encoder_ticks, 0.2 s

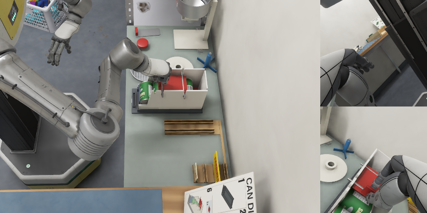R joints 59 45 -93 117 14 -72 103, 582 -84 162, 7 4 -100, 100 6 7, 0, tips 17 41 134, 18 61 135, 7 49 68, -11 46 60. L joints -12 44 -40 136 83 -68 -72, 173 88 89, -19 -41 -89, 36 82 -45, 104, tips 9 10 133, 25 -112 135, 7 -113 135, -11 -113 131. Torso joints 819. Base. Camera 508 -772 1188, 6 49 -87, 100 -3 5
2718,2563,990,3383,2203,1229,3214,0,17,41,134,18,61,135,7,49,68,-11,46,60,1915,2546,1596,3590,2988,1274,1233,104,9,10,133,25,-112,135,7,-113,135,-11,-113,131,819,0,0,2048

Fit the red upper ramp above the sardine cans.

2719,2562,989,3383,2204,1229,3215,0,16,38,134,17,64,135,7,48,68,-11,46,60,1916,2547,1596,3591,2988,1274,1233,104,9,10,133,25,-112,135,6,-113,135,-11,-113,131,819,0,0,2048
